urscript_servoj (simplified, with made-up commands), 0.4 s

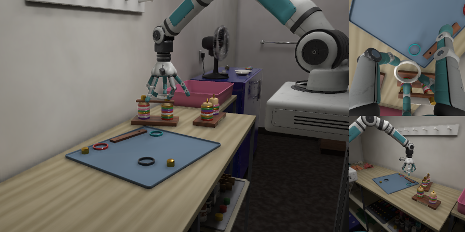R joints 16 42 84 1 55 12, 651 -171 171, -1 1 -100, 88 -48 -1, 54, tips 0 -37 138, 101 -33 139, 20 28 135, -20 27 134, -100 -32 139. Torso joints 741. Base. Camera 36 965 443, 43 -86 -27, -89 -45 0
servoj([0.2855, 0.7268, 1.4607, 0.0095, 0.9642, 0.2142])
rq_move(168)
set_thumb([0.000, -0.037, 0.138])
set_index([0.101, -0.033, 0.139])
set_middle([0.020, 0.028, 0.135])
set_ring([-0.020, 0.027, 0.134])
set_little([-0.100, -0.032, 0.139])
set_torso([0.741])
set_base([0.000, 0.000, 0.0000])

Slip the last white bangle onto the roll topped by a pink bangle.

servoj([0.4503, 0.7382, 1.4166, 0.0071, 0.9957, 0.1330])
rq_move(193)
set_thumb([0.000, -0.032, 0.136])
set_index([0.105, -0.034, 0.135])
set_middle([0.019, 0.025, 0.134])
set_ring([-0.019, 0.025, 0.134])
set_base([0.000, 0.000, 0.0001])
